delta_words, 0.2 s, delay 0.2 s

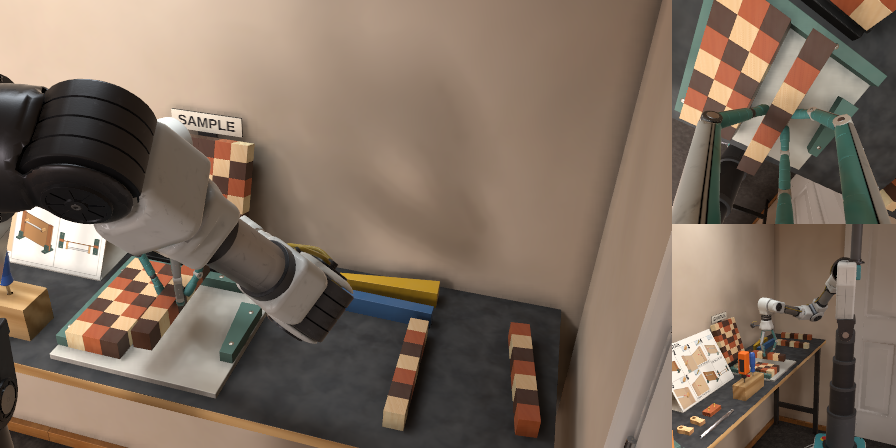R -263 791 1032, 0 100 0, 96 0 -27, 30, tips 0 -32 201, 14 9 200, -13 9 199. Base. Camera 878, 1 53 85, 100 -2 0

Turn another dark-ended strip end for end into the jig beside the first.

R down 2 tipaway 0 close 15t500522495i500485497m501484497 B500500500
